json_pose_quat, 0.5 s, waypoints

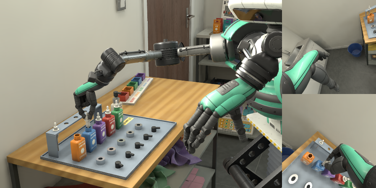R 633 -153 138, 0 0 -100, 84 -54 0, 0, tips 15 36 124, 16 58 125, 7 45 63, -10 42 56, -22 42 51. L 370 364 274, 0 0 -100, -100 0 0, 96, tips 15 12 123, 21 -106 124, 4 -106 125, -13 -107 122, -28 -104 102. Base. Camera 623 1029 636, -14 -93 -34, -99 16 -3
{"right": {"position": [0.633, -0.153, 0.138], "rotation": [0.001, -0.877, -0.480, 0.000], "gripper": 0.000, "thumb": [0.015, 0.036, 0.124], "index": [0.016, 0.058, 0.125], "middle": [0.007, 0.045, 0.063], "ring": [-0.010, 0.042, 0.056], "little": [-0.022, 0.042, 0.051]}, "left": {"position": [0.370, 0.364, 0.274], "rotation": [0.000, 0.707, -0.707, 0.000], "gripper": 0.096, "thumb": [0.015, 0.012, 0.123], "index": [0.021, -0.106, 0.124], "middle": [0.004, -0.106, 0.125], "ring": [-0.013, -0.107, 0.122], "little": [-0.028, -0.104, 0.102]}, "base": [0.000, 0.000, 0.000]}

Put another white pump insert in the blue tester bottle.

{"right": {"position": [0.632, -0.152, 0.111], "rotation": [0.001, -0.877, -0.480, -0.001], "gripper": 0.001, "thumb": [0.017, 0.049, 0.119], "index": [0.018, 0.045, 0.120], "ring": [-0.011, 0.042, 0.057]}}
